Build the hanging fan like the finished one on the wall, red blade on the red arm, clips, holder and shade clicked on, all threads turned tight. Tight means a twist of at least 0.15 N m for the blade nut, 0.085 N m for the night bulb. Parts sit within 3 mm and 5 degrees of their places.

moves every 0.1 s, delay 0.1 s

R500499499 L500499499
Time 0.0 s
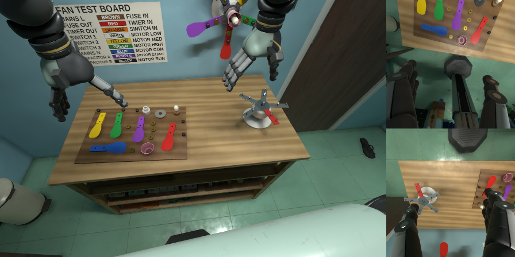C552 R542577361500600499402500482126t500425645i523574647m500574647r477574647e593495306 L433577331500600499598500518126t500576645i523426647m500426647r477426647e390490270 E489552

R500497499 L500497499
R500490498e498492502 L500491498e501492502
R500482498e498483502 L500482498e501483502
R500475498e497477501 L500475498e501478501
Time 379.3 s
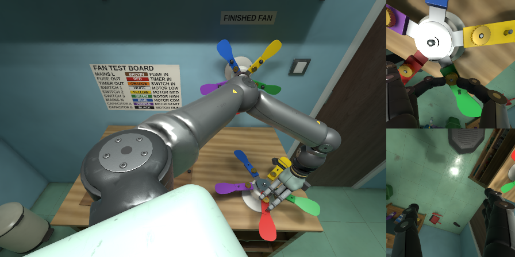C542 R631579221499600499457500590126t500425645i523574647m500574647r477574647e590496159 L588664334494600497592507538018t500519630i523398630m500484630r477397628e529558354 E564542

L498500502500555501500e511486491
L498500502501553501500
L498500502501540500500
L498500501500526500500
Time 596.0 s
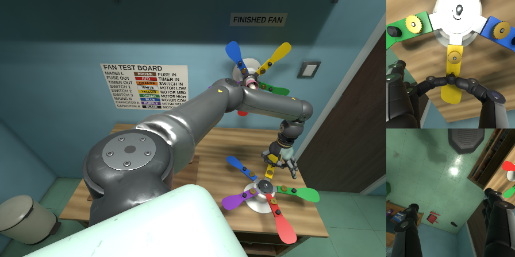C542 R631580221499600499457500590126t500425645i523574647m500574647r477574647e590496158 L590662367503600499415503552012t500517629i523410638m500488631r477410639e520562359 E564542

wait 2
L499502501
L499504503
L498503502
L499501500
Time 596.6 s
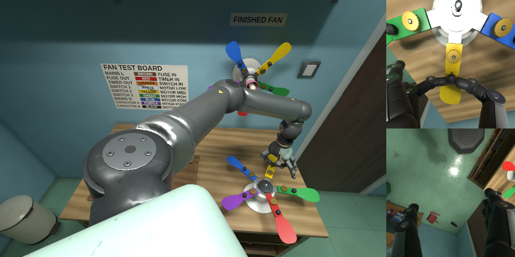C542 R631580221499600499457500590126t500425645i523574647m500574647r477574647e590496158 L590663368503600499415503552012t500517629i523410638m500488631r477410638e521563359 E564542

hold
hold
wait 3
L498500499
hold
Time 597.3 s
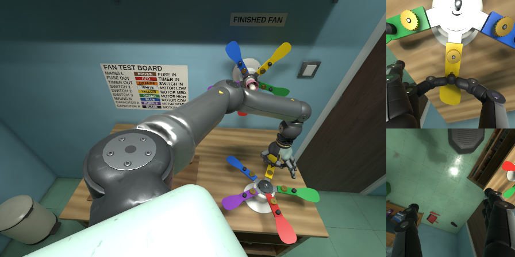C542 R631580221499600499457500590126t500425645i523574647m500574647r477574647e590496158 L590664368503600499415503552012t500517629i523410638m500488631r477410638e521563359 E564542

L499500499
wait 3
L499500499
L499502499
L499503499
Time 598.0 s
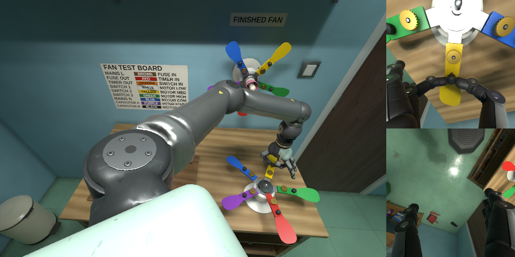C542 R631580221499600499457500590126t500425645i523574647m500574647r477574647e590496158 L590664368503600499415503552012t500517629i523410638m500488631r477410638e521563359 E564542

L499504499
L499504499
L498503499
L499503499
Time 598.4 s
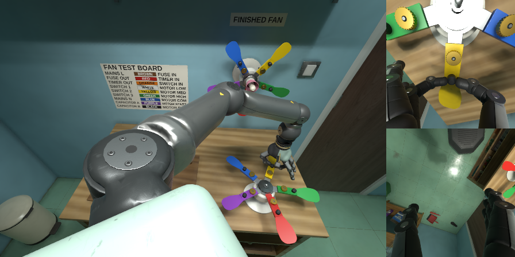C542 R631580221499600499457500590126t500425645i523574647m500574647r477574647e590496158 L590666368503600499415503552012t500517629i523410638m500488631r477410638e521565358 E564542

L499504499
L499503499
hold
L499499499
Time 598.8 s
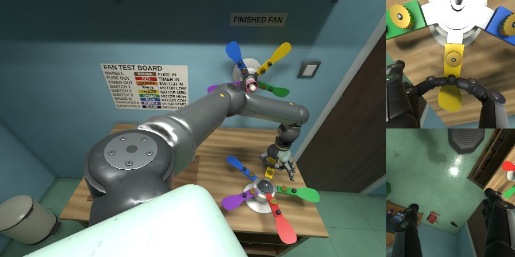C542 R631580221499600499457500590126t500425645i523574647m500574647r477574647e590496158 L590668368503600499415503552012t500517629i523410638m500488630r477410638e522565358 E564542

hold
hold
hold
hold
hold
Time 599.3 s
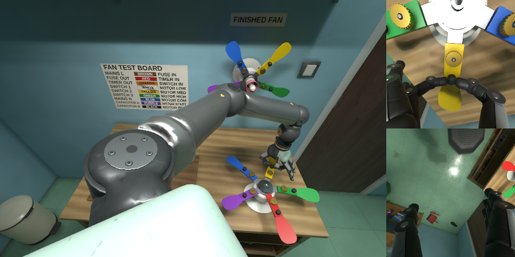C542 R631580221499600499457500590126t500425645i523574647m500574647r477574647e590496158 L591668368503600499415503552012t500517629i523410638m500488630r477410638e522565358 E564542

Lt500499500m500503499
L498499499500499500500m500501500
Lt500501500m500499500
hold
Lt500501500
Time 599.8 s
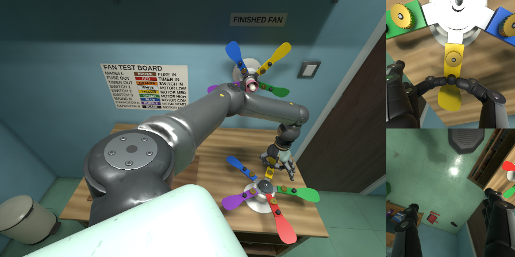C542 R631580221499600499457500590126t500425645i523574647m500574647r477574647e590496158 L590668368503600499414503552014t500518629i523410638m500487631r477410638e522565358 E564542

L499498499t500502500m500499500
L499490499t500504500m500497500
L499482499500501500500t500508500i500496497m500491500r500496497
L499479499i500492495r500492495
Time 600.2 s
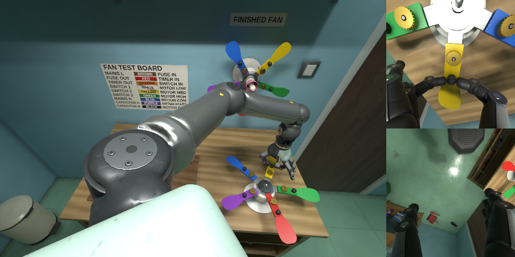C542 R631580221499600499457500590126t500425645i523574647m500574647r477574647e590496158 L590665368503600499414503552018t500520629i523410638m500485631r477410638e521565358 E564542

L499481498t500504500i500492495r500492494
L498488499t500501500i500493495r500493494
Lt500499500i500495496r500495496
hold
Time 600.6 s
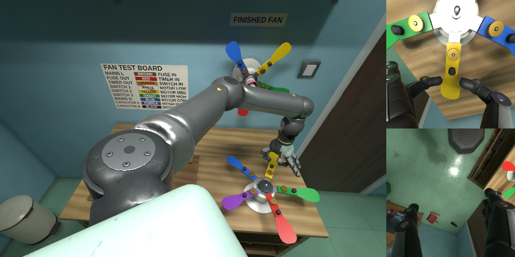C542 R631580221499600499457500590126t500425645i523574647m500574647r477574647e590496158 L590659368503600499415503552030t500525629i523401632m500477631r477402632e520561360 E564542

Lr500497498
Li500499499
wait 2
L498499499i500499499
Li500498498
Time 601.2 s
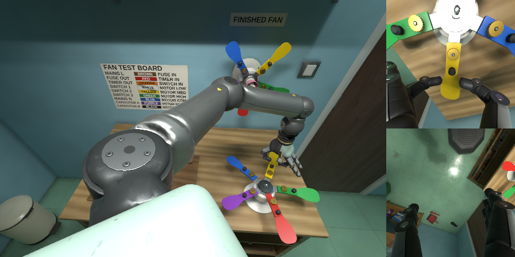C542 R631580221499600499457500590126t500425645i523574647m500574647r477574647e590496158 L590659368503600499415503552029t500524629i523399630m500477631r477397629e520561360 E564542

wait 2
Lt500502503m500498502
Lt500512511m500488510
Lt500529518m500469517
Lt500542515m500460515
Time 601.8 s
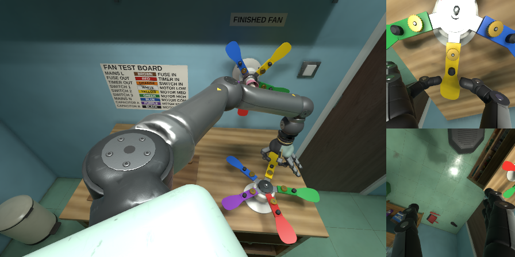C542 R631580221499600499457500590126t500425645i523574647m500574647r477574647e590496158 L590659368503600499415503552034t500527632i523399631m500475634r477397629e520561360 E564542

Lt500538508m500464507
Lt500528500m500475499
Lt500515497
hold
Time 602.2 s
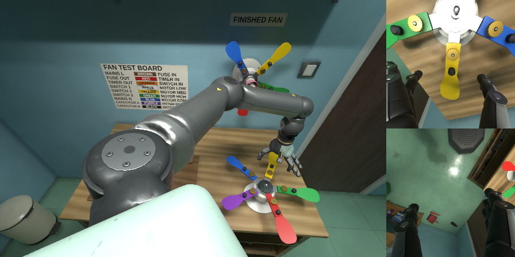C542 R631580221499600499457500590126t500425645i523574647m500574647r477574647e590496158 L590659368503600499415503552119t500568647i523399631m500432648r477397629e520561360 E564542

hold
Lt500498499i500498498m500504500
L499499500501499500500t500494500m500508500
Lt500491500m500511500
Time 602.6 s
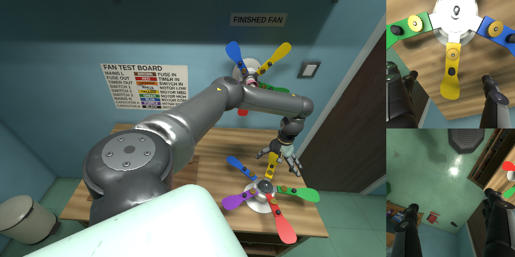C542 R631580221499600499457500590126t500425645i523574647m500574647r477574647e590496158 L590659368503600499415503552126t500574645i523399631m500427646r477397629e520561360 E564542

Lt500489500i500498498m500511500
Lt500490500m500511500
Lt500492500m500511500
Lt500494500m500505500
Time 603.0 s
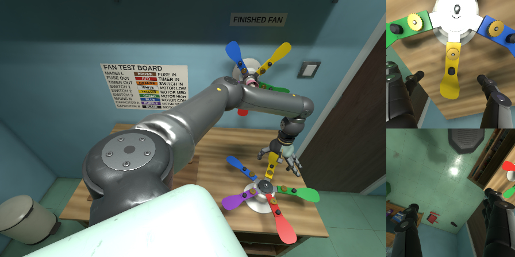C542 R631580221499600499457500590126t500425645i523574647m500574647r477574647e590496158 L590659368502600499414502552105t500563645i523400631m500440647r477397629e520561360 E564542

L498499498500496499500t500494500m500505500
L496495496499481499500t500497500m500501500
L493491493499464498500t500492501i500499499m500521499r500501501
L490492489499455498500t500503499i500498498m500501500r500500499
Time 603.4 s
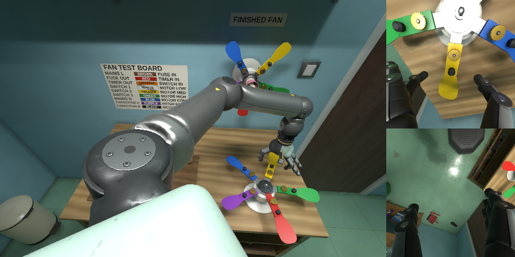C542 R631580221499600499457500590126t500425645i523574647m500574647r477574647e590496158 L590659367503600499409503541092t500556646i523400631m500447647r477397629e518562360 E564542

L487497487499453498500t500500499e486506506
L487499486500453498500t500499499i500497497m500497500e488502505
L487500486500453498500i500496496m500496500r500498498e491500504
L487501485500454498500r500498498e492502503
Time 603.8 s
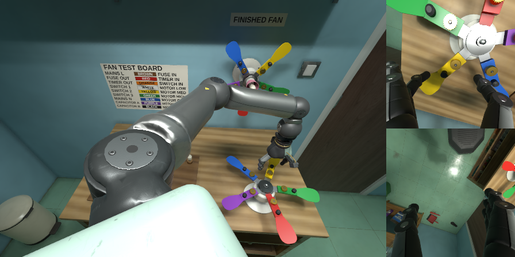C542 R631580221499600499457500590126t500425645i523574647m500574647r477574647e590496158 L585657363506600503404506474088t500556645i523401632m500451647r477401632e511564364 E564542

L488503487500458498500m500497500e497504501
L492507490500474499500e502501499
L495510495500491499500e503500499
L498507498r500498498
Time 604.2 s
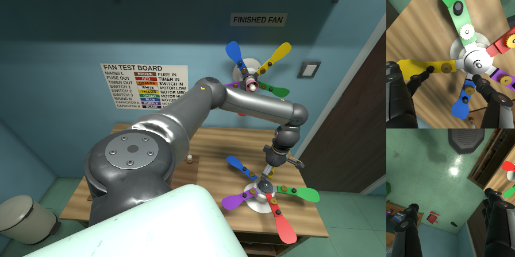C542 R631580221499600499457500590126t500425645i523574647m500574647r477574647e590496158 L581659358505600506433508426087t500554645i523401632m500449647r477402633e509564365 E564542

L498502500500500500500
L499499500
Lr500497498
hold
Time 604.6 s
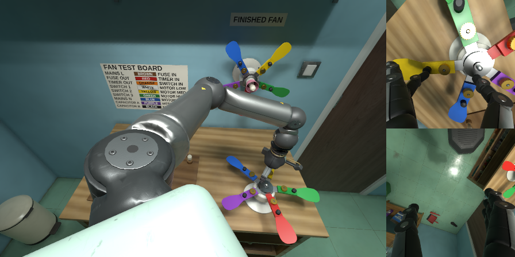C542 R631580221499600499457500590126t500425645i523574647m500574647r477574647e590496158 L580661358506600507434509425087t500553645i523401632m500449647r477404634e508564365 E564542

Lr500496497
Lr500495496
hold
hold
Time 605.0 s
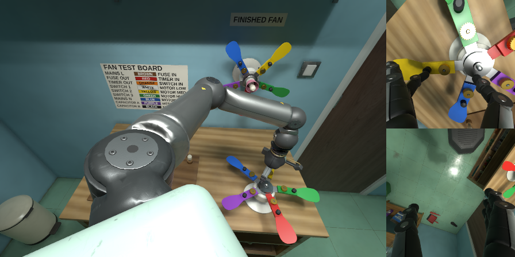C542 R631580221499600499457500590126t500425645i523574647m500574647r477574647e590496158 L580661358506600507434509425087t500553645i523401632m500449647r477400631e509564365 E564542

L499500499
L499503498
L498505498
L498507497
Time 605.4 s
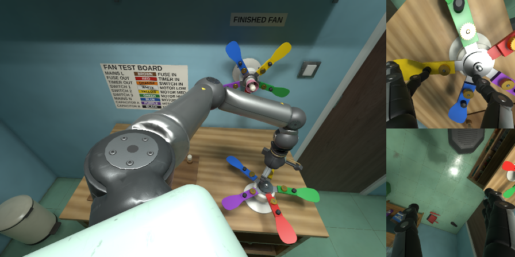C542 R631580221499600499457500590126t500425645i523574647m500574647r477574647e590496158 L581661358506600507434509425087t500553645i523401632m500448646r477397629e509564365 E564542

L498510498
L498512498
L498513498m500503501
L497515498m500504502
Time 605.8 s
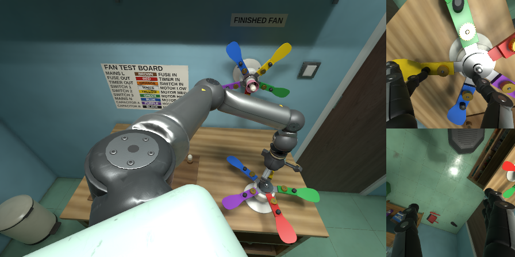C542 R631580221499600500457500590126t500425645i523574647m500574647r477574647e591496159 L581662358507599508434511425089t500553645i523401632m500446645r477397629e509565366 E564542

L497518497
L497520497m500505503
Lm500506503
L497521498m500507503
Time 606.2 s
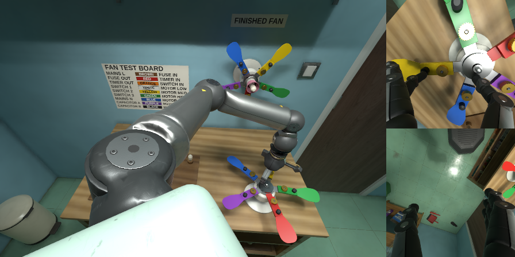C542 R632580221499600500457500590126t500425645i523574647m500574647r477574647e592496160 L582662358507599508434511425090t500552644i523401632m500445645r477397629e510566366 E564542

Lt500502501m500509503
hold
Lm500510504
Lm500511504
Lm500511504
L497512497t500502502m500512504
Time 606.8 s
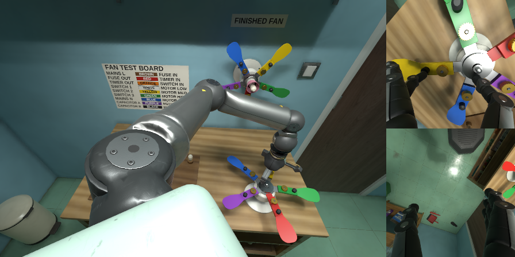C542 R632580221499600500457500590126t500425645i523574647m500574647r477574647e592496161 L582662358508599509435512425090t500553644i523401632m500445646r477397629e510566366 E564542

L497495497
L498483497m500513503
L498478498t500500499m500511501
L496482498t500499499m500497498
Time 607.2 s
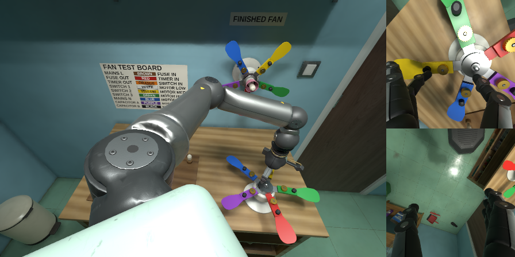C542 R631580221499600499457500590126t500425645i523574647m500574647r477574647e590496159 L580658356506600507434509425082t500555646i523401632m500455649r477397629e507564365 E564542

L496491498m500493498
Lm500492498
hold
hold
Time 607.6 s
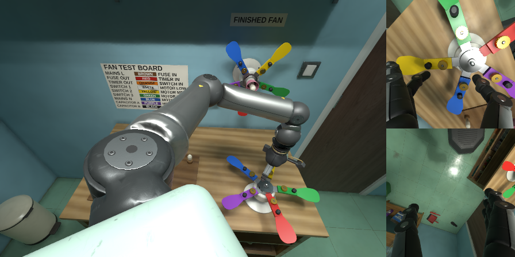C542 R631579221499600500457500590126t500425645i523574647m500574647r477574647e590496159 L580654356506600507434509425086t500554645i523401632m500450647r477397629e508562366 E564542

hold
hold
L499499498
L499499499
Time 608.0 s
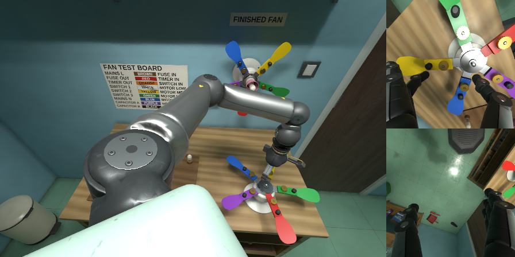C542 R631580221499600499457500590126t500425645i523574647m500574647r477574647e590496158 L580655356506600507434509425087t500553645i523401632m500449647r477397629e507562366 E564542

hold
hold
hold
L493488501500499500500t500494500i500497497m500502500e499487502
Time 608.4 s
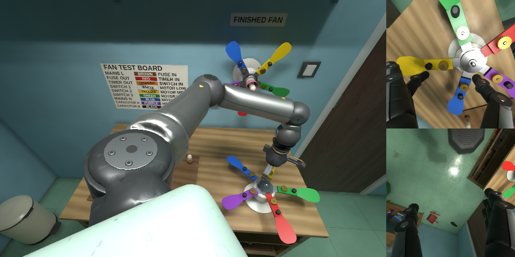C542 R631579221499600499457500590126t500425645i523574647m500574647r477574647e590496158 L580655356506600507434509425087t500553645i523401632m500449647r477397629e507562366 E564542

L484478505500497500500t500490500m500506500e491475506
L466481512500493500500t500488500m500509500e474478511
L447491518499490500500t500490500m500511500e455489514
L438498523499487500500m500511500e446498512
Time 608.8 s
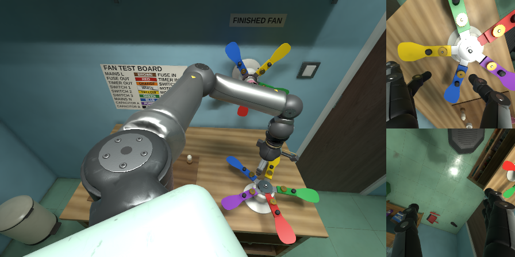C542 R631580221499600499457500590126t500425645i523574647m500574647r477574647e590496159 L569649360505600507440509421072t500545645i523401633m500455647r477397629e500555369 E564542

L436501525499486500500t500496500m500511500e444500508
L436503524499485501500t500496500m500512500
L436504523499484501500t500493500m500511500
L439504522499484500500t500490500m500506500
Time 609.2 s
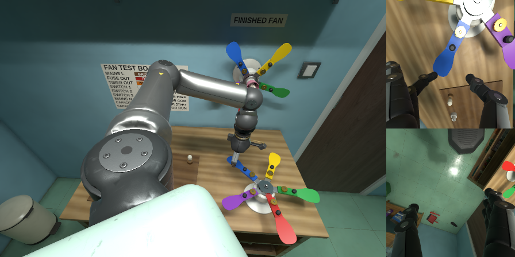C542 R631580221499600499457500590126t500425645i523574647m500574647r477574647e591496158 L543649371503600507458507410054t500539645i523401633m500468647r477397629e475555373 E564542

L438506522499484500500t500499499m500502499
L438509522499484500500t500487497i500498498m500520494r500502502
L438511522500483500500t500498500i500496496m500501500r500501500
L437513522500483501500t500496500i500496496
